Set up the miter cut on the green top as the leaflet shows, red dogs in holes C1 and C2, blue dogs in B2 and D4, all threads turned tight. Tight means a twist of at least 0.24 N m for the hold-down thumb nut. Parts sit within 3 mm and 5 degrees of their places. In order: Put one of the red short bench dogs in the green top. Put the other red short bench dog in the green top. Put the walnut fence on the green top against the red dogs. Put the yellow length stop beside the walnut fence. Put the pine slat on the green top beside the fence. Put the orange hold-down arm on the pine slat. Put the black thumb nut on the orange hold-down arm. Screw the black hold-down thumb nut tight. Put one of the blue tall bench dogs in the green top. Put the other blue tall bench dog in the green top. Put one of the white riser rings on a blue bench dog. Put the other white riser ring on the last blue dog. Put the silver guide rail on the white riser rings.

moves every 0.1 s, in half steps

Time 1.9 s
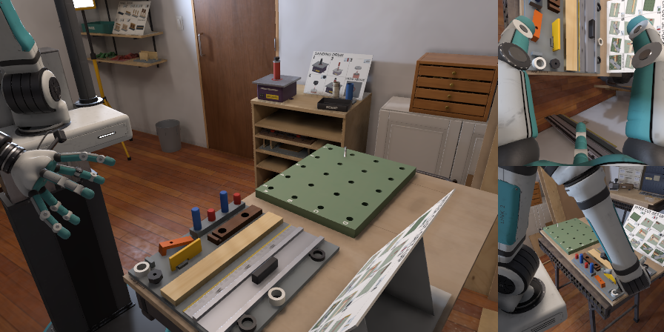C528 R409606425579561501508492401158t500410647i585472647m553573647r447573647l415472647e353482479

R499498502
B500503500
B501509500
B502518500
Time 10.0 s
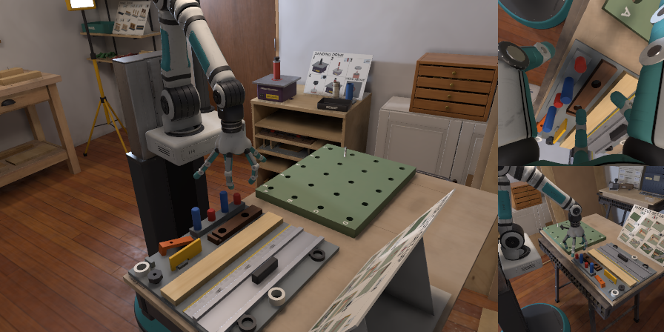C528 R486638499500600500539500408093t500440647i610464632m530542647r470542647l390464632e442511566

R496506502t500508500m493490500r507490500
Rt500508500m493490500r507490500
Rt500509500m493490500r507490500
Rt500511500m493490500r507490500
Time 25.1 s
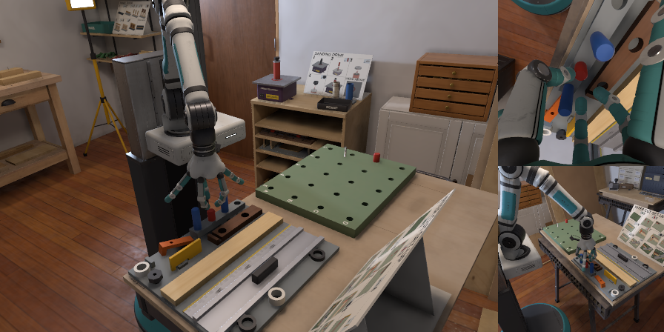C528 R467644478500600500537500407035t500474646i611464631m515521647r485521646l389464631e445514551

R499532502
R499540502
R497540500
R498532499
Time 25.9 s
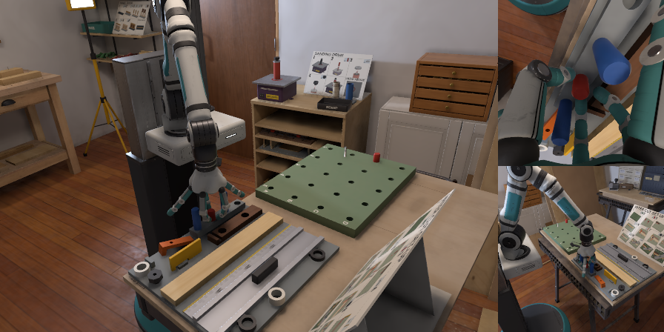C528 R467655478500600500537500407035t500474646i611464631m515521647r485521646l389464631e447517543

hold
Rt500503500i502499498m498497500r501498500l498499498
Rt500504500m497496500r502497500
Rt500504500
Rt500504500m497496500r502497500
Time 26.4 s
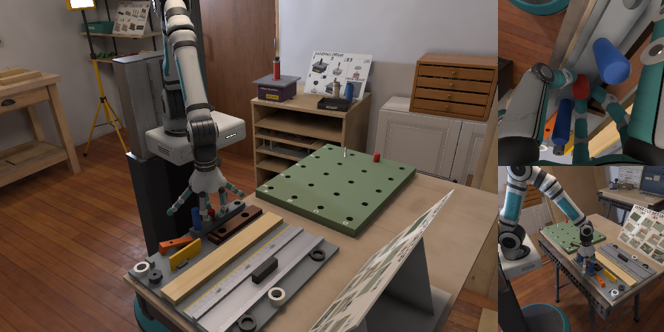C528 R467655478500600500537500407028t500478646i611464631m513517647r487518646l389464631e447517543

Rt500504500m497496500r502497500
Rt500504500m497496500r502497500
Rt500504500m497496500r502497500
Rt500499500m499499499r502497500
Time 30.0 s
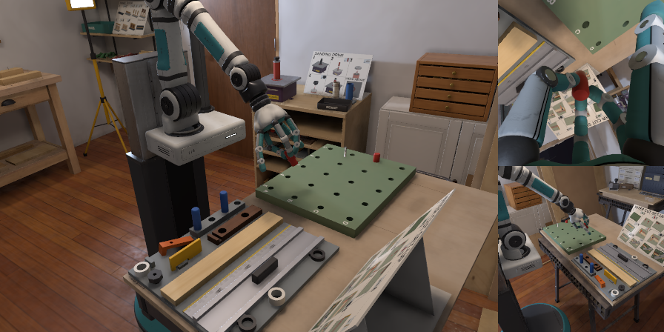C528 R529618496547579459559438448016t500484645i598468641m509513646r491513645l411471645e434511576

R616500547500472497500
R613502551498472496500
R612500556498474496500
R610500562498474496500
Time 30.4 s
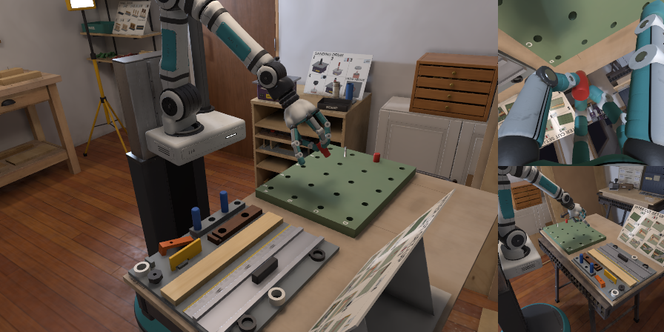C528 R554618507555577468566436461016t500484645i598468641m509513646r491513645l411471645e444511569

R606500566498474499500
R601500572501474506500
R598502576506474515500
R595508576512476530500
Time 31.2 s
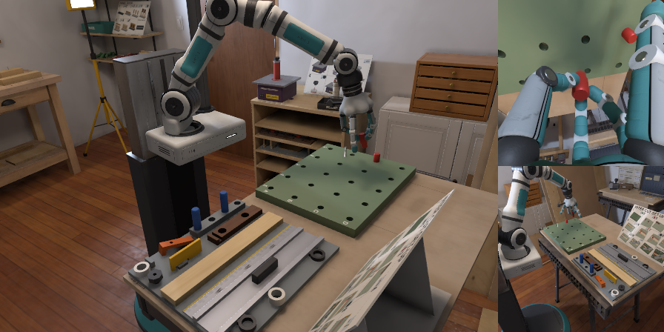C528 R592627537523597495595476480016t500484645i598468641m509513646r491513645l411471645e483524562

R542578534509486540500t500522486m488480485r512482487
R528582522508488532500t500517490i501500499m490484489r509485490l501501501
R514574511505490519500l500500501
R503556505504494508500
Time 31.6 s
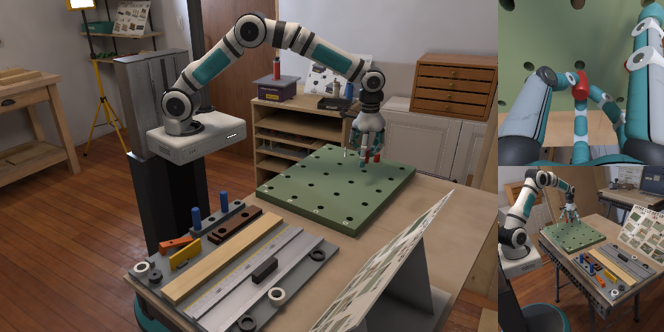C528 R598645542502600500599498488016t500483646i596469643m509513646r490513646l411471645e503541560

R499540502502496501500i503499498
R498522499
hold
hold
R496498499r510486490l499500499
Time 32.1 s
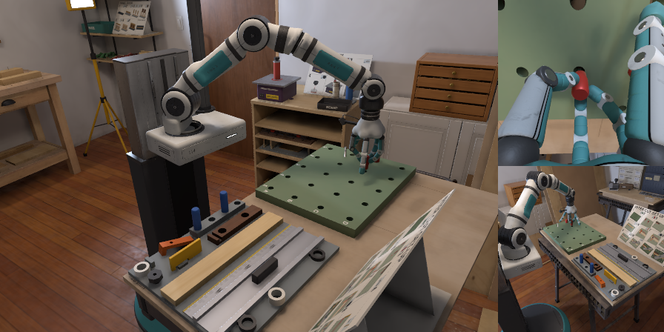C528 R598649542502600501599498489016t500483646i597469642m509513646r490513646l411471646e505544559

hold
hold
R497502500500500503500
R496508499499500504500
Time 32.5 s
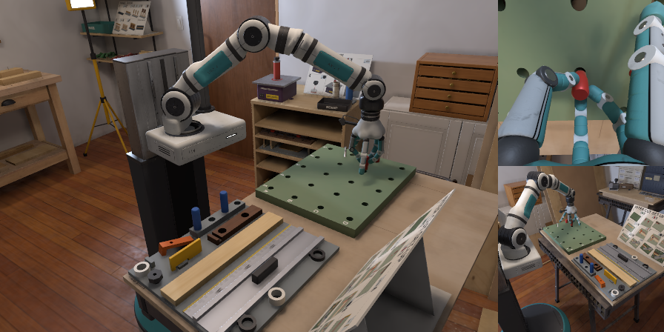C528 R597650542500600501599500489016t500483646i598469642m509513646r490513646l410471645e505544559

R496510499
R497510500
R497516500
R497520500
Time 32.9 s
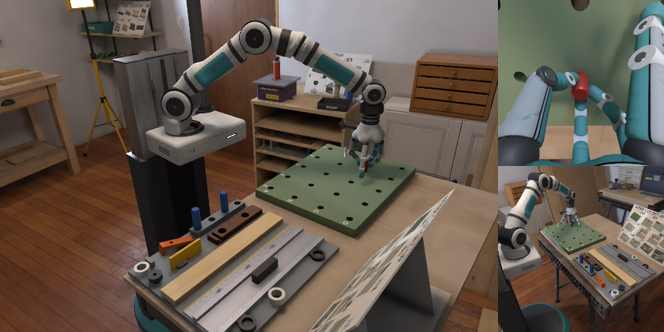C528 R597654541500600500599500489016t500483646i598469642m509513646r490513646l410471645e507546559

R497516500
R497510500
hold
hold
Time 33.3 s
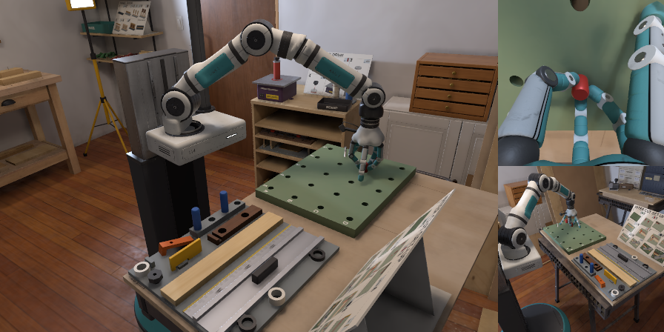C528 R597656541500600500599500489016t500483646i598469642m509513646r490513646l410471645e508547559

hold
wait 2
R496498499
hold
hold
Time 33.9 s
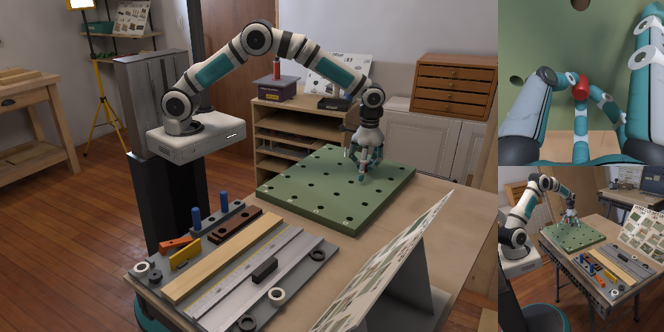C528 R597656541500600501599500489017t500483646i598469642m509513646r490513646l411471645e507547559

Rt499513493m493488492r506490494l501500500
R494500501t500504498i501500500m498496498r502497498l501500500
Rt500499500m500501500r500501500l499500500
R496498499l499500500
R497496500t500499500m500500499r499500500
R497494500t500499500i499500501m500500499
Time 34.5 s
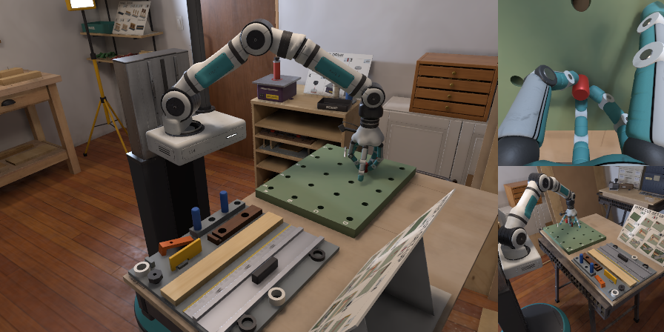C528 R597656541500600501599500489021t500481646i598469641m510515646r489515646l410471645e507547559

R497480500t500497500i500500501m502502500r498502500l499500499
R497464500t500492499i506498496m506507500r495507499l491497495
R496444499500502497500t500489500i510496492m508510501r493510500l485495491
R492430497498504493500t500489500i508497494m508510500r493510500l484495490
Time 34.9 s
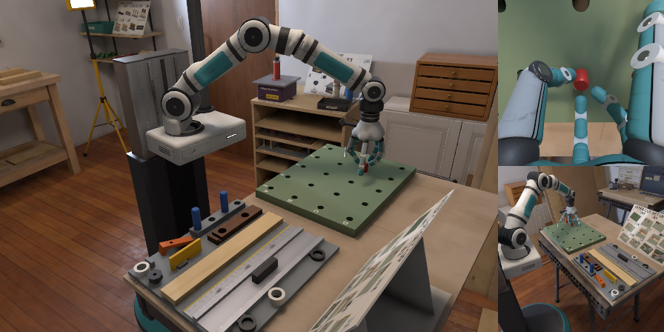C528 R597651541500600500599500489030t500476646i600468640m513518646r487518646l406470643e505544559

R485410490495506481500m505507501r495507501l487495490
R474400484493508467500i504499497l491497492
R459408475491508460500i504499496l494498495
R449424465489508456500i504499496l496499497
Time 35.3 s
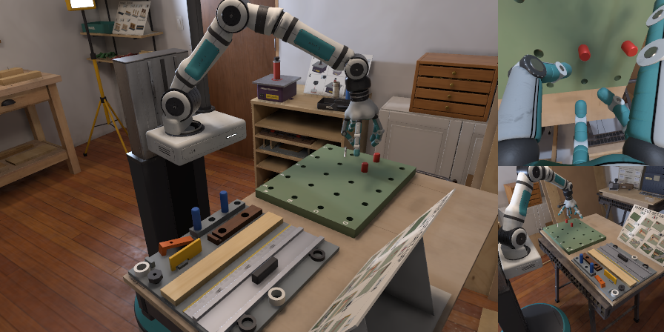C528 R593629538522597495596477484049t500467646i607465635m519526647r481526646l390464631e487527561

R441438456488510454500
R424452442485512452500i504498496
R407466431482514455500
R397482423485516468500
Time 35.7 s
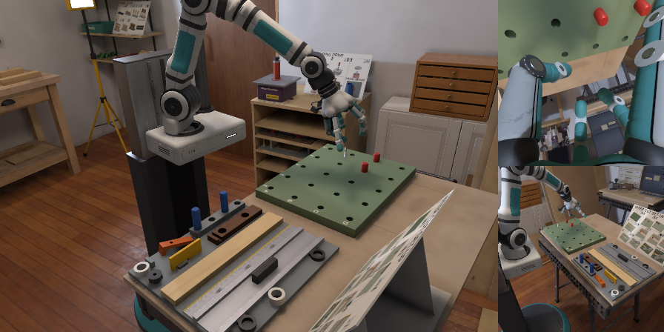C528 R580619527550585483583447481050t500467646i606466635m519527647r481526646l387463629e461515565

R395494419489516481500
R394498421492518494500
R392498424495520503500
R388500426495520506500
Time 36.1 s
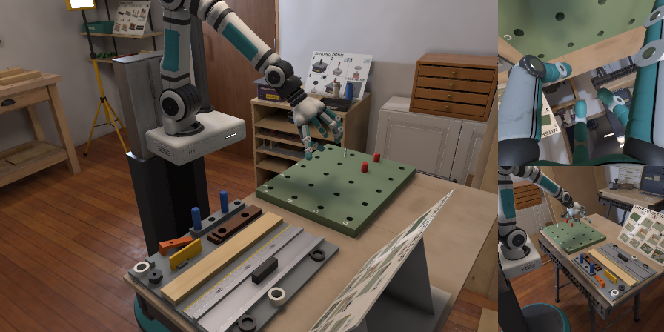C528 R555617508556577469573436475050t500467646i607465635m519527647r481526646l388464630e446512568

R385500429497520508500
R381498434497520508500
R379498437497520510500
R379500440500520513500
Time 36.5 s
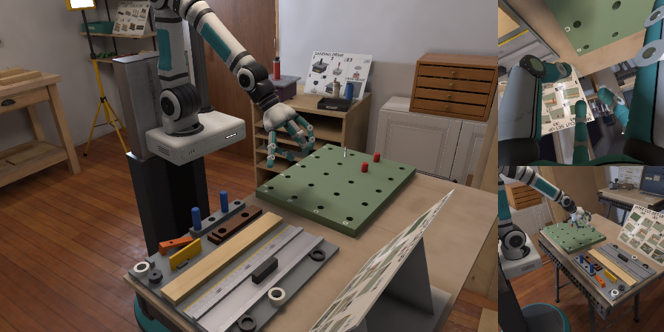C528 R530617494547578460572439466050t500467646i607465635m519527647r481526646l388464630e436511574

R378502441503520518500
R380508443516518528500
R382518442530518536500
R390538443540516540500
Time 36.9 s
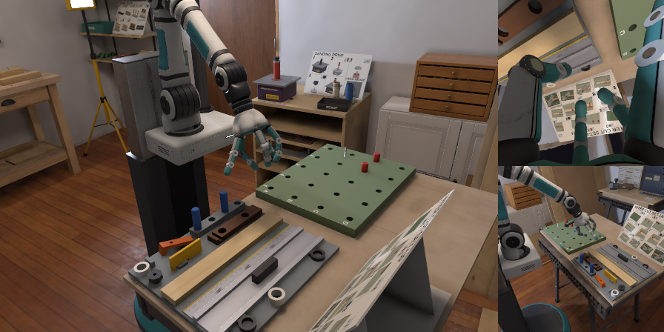C528 R504620482527589464575457450050t500467646i607465635m519527647r481526646l388464630e436511575

R402560450547514537500
R424582460546514532500
R446592472537512524500
R467588484525508517500
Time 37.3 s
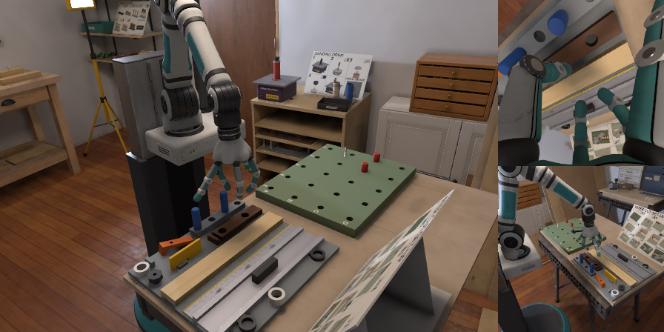C528 R487634474506599490576489436050t500467646i607465635m519527647r481526646l388464630e448514552

R483574492514506508500
R494556498
R496536502
R498516503
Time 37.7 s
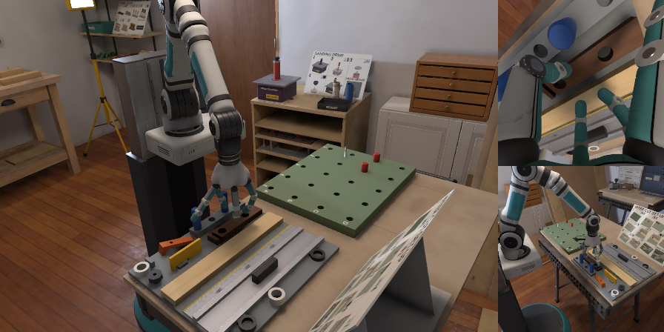C528 R484650473500600500574500433050t500467646i607465635m519527647r481526646l388464630e452518541

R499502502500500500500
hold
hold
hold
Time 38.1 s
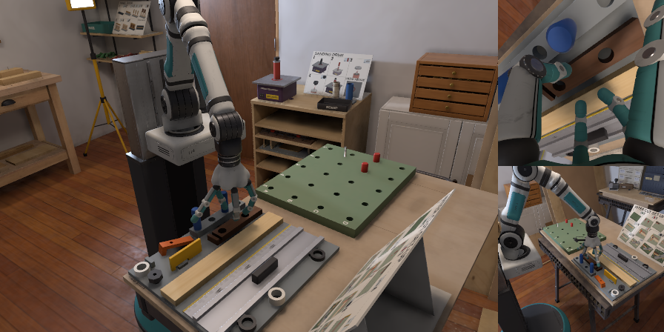C528 R484650473500600500574500433050t500467646i607465635m519527647r481526646l388464630e452518541

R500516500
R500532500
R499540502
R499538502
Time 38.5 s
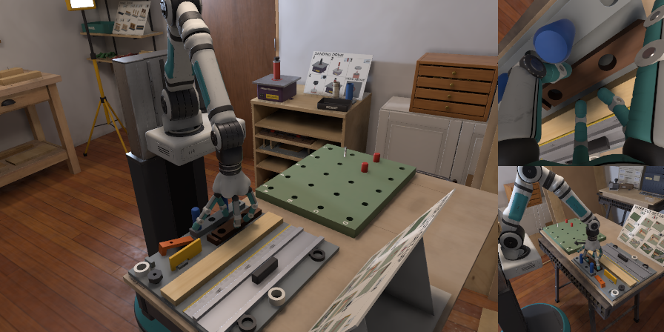C528 R484656473500600500574500433050t500467646i607465635m519527647r481526646l388464630e454520537

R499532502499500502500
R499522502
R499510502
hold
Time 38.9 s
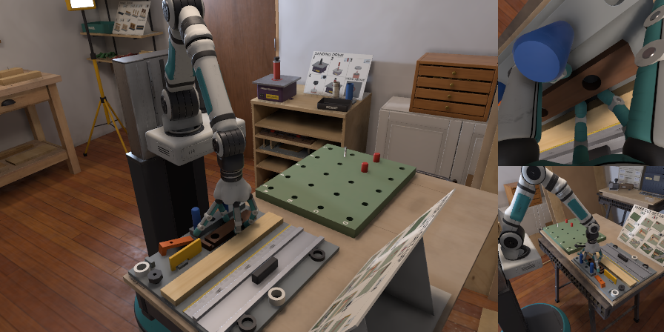C528 R484661473499600499574500433049t500467646i607465635m519526647r481526646l388464630e456522534

hold
hold
R499486502
R497468500
R497452498
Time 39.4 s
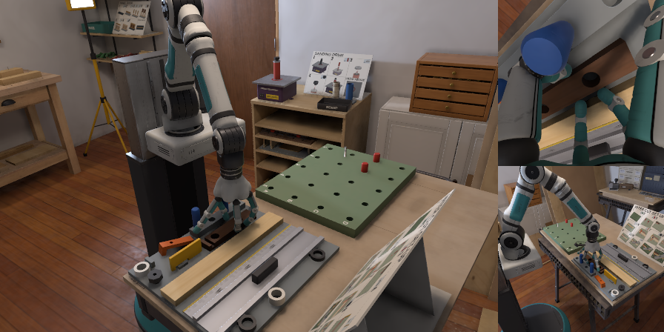C528 R484658473499600500574500433050t500467646i607465635m519526647r481526646l388464630e455521536

R493450492
R480478477
R469512465
R476532473
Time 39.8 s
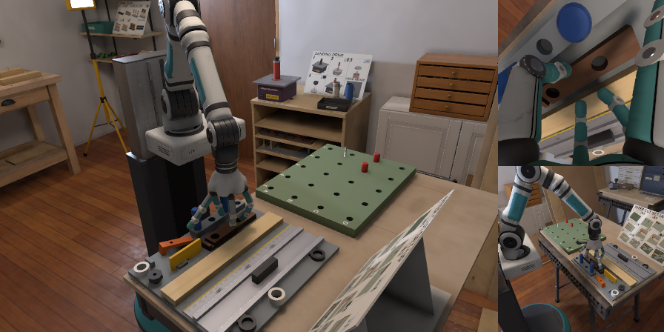C528 R481654469499600500574500433050t500467646i607465635m519526647r481526646l388464630e453520536

R490536490
R497530500
R498522503
hold
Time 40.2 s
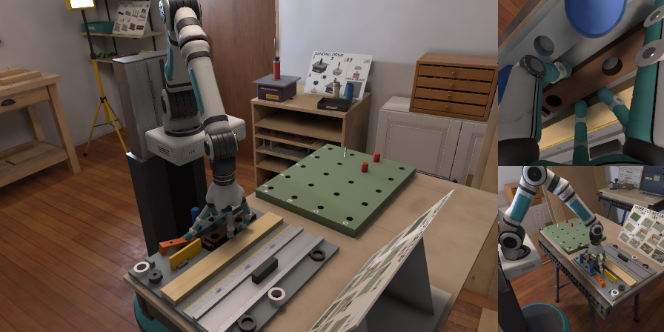C528 R480660467499600500574500433050t500467646i607465635m519526647r481526646l388464630e454523531

R499502502
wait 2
Rt500501500i506498494m499499500r501499500
Rt500504500m497496500r503497500
hold
